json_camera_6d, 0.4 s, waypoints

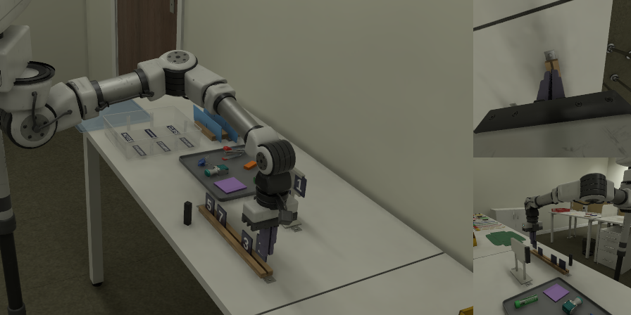R 65 200 1351, -6 89 45, -87 17 -46, 3. Camera 846, 7 -89 -45
{"arm": {"position": [0.065, 0.200, 1.351], "rotation": [0.488, 0.417, -0.766, -0.871, 0.173, -0.461], "gripper": 0.003}}

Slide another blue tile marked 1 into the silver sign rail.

{"arm": {"position": [0.112, 0.139, 1.361], "rotation": [0.488, 0.418, -0.766, -0.871, 0.173, -0.461], "gripper": 0.000}}
